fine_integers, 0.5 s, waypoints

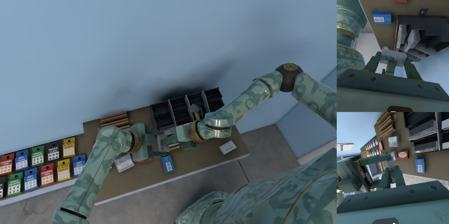R 403 127 170, 37 61 -70, -16 -70 -70, 13. L 409 141 166, -16 -69 -71, 91 -38 17, 63. Base. Camera 183 276 869, 40 -28 -87, -53 -85 3
40315,12655,16983,-23487,3762,-3784,1334,40926,14057,16597,21123,13091,-7258,6281,0,0,0

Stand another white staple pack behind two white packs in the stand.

40288,12628,16955,-23489,3819,-3797,1034,41075,14583,17162,21157,13029,-7234,7992,1,1,1
